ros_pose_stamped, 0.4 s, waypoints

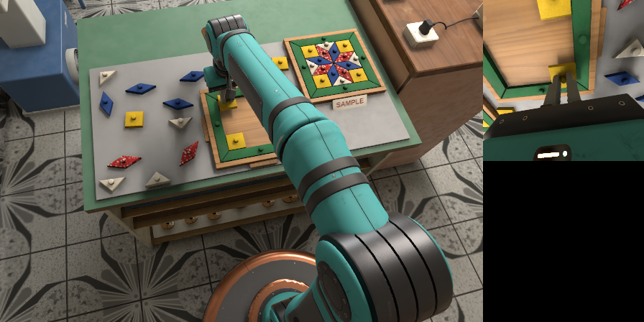R 671 75 63, 0 0 -100, -10 99 0, 12. Base. Camera 147 191 815, 39 -14 -91, -22 -97 5
pose: {position: {x: 0.6712, y: 0.0754, z: 0.0630}, orientation: {x: -0.052, y: 0.999, z: -0.002, w: 0.001}}
gripper: {position: 0.0124}
base: {forward: 0.0000, left: 0.0000, turn_left: 0.000}

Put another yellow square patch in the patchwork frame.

pose: {position: {x: 0.6709, y: 0.0759, z: 0.0398}, orientation: {x: -0.049, y: 0.999, z: -0.002, w: 0.000}}
gripper: {position: 0.0004}
base: {forward: 0.0002, left: 0.0002, turn_left: 0.000}
